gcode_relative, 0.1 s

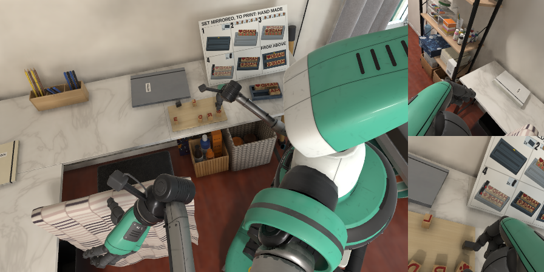R 492 -279 76, 18 7 -98, 44 -90 1, 18, tips 15 24 125, 15 70 125, 6 43 74, -10 40 66, -21 39 60. L 410 394 378, 80 6 -60, 24 -95 22, 96, tips 15 12 123, 21 -106 124, 4 -106 125, -13 -107 122, -28 -104 102. Base. Camera 91 424 981, 33 -47 -81, -86 -51 -5

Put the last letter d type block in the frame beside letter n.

T1 G91 G1 X13.0 Y17.6 Z-4.7 A1.8 B-3.4 C-0.5 S18.1
